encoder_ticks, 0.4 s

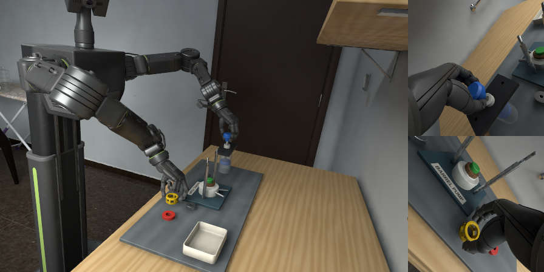R joints 95 30 -128 117 35 -65 99, 481 -105 33, 2 -14 -99, 99 14 0, 45, tips 12 11 105, 20 68 105, 5 68 105, -8 34 54, -18 33 48. L joints 109 52 -123 110 56 -37 58, 571 184 163, 12 -4 -99, -93 34 -13, 19, tips 12 -22 104, 20 -55 105, 6 -52 105, -8 -36 47, -18 -35 42. Torso joints 759. Base. Camera 803 -817 503, -30 90 -32, 93 34 10
3129,2392,594,3374,2441,1304,3180,45,12,11,105,20,68,105,5,68,105,-8,34,54,-18,33,48,3293,2643,653,3295,2690,1623,2705,19,12,-22,104,20,-55,105,6,-52,105,-8,-36,47,-18,-35,42,759,0,0,2048

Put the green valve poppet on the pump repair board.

3176,2356,641,3389,2528,1265,3162,45,12,11,105,20,68,105,5,68,105,-8,34,55,-18,33,50,3295,2644,652,3296,2693,1622,2703,4,14,-33,102,19,-47,103,5,-48,103,-9,-36,47,-18,-35,42,759,0,0,2048
